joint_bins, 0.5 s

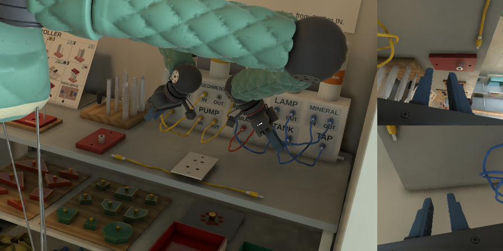R joints 86 45 -115 111 38 -82 120, 784 -281 986, 50 -41 -77, 64 77 0, 23. L joints 90 16 -121 112 -88 99 20, 548 56 985, -15 62 -77, -97 -24 0, 23. Torso joints 860. Base. Camera -171 -1197 1535, 53 77 -37, 84 -53 9

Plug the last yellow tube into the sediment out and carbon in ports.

105 122 128 132 134 93 191 54 100 138 127 137 130 112 187 54 127 128 128 128
